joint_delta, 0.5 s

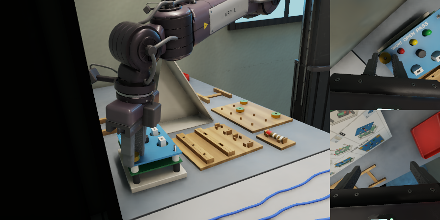R joints 0 -7 -9 106 -22 -108 30, 429 -110 212, 0 0 -100, 0 -100 0, 110. L joints 19 10 49 62 -5 -78 -62, 459 538 79, 16 -5 -99, -29 -96 0, 31. Torso joints 930. Base. Camera 334 938 322, 13 -93 -36, -99 -10 -9

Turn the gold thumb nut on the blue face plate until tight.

R501500499499500500501500 L521453417512894585881500
